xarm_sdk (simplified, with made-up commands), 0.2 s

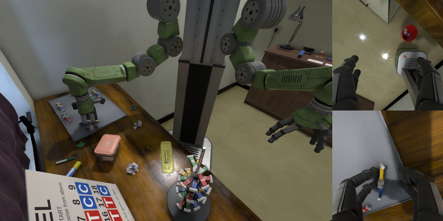R 389 -479 27, 0 0 -100, 81 58 0, 48, tips 18 -32 147, 18 32 146, -18 32 146, -18 -32 147. L 358 389 156, 0 0 -100, 0 -100 0, 126, tips 18 74 147, 18 -74 147, -18 -74 147, -18 74 147. Base. Camera 840 27 579, -76 -19 -63, -27 96 3
right.set_servo_cartesian([389.2, -479.1, 27.5, -179.8, 0.0, 125.6])
right.set_gripper_position(322)
right.move_thumb(18.4, -32.0, 146.8)
right.move_index(18.4, 31.7, 146.4)
right.move_middle(-18.4, 32.1, 146.5)
right.move_ring(-18.4, -32.0, 146.7)
left.set_servo_cartesian([358.4, 389.0, 156.3, 180.0, 0.1, 0.0])
left.set_gripper_position(850)
left.move_thumb(18.4, 74.0, 146.6)
left.move_index(18.4, -74.1, 146.5)
left.move_middle(-18.4, -74.1, 146.5)
left.move_ring(-18.4, 74.1, 146.5)
base.move(0.0, 0.0, 0.0)

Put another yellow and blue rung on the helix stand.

right.set_servo_cartesian([393.9, -475.2, 33.5, -179.9, 0.0, 125.5])
right.set_gripper_position(326)
right.move_thumb(18.4, -31.6, 146.8)
right.move_index(18.4, 32.8, 146.3)
right.move_middle(-18.4, 32.7, 147.0)
right.move_ring(-18.4, -32.1, 146.7)
left.set_servo_cartesian([358.4, 389.0, 156.3, 179.9, 0.1, 0.0])
base.move(-0.1, -0.2, 0.0)
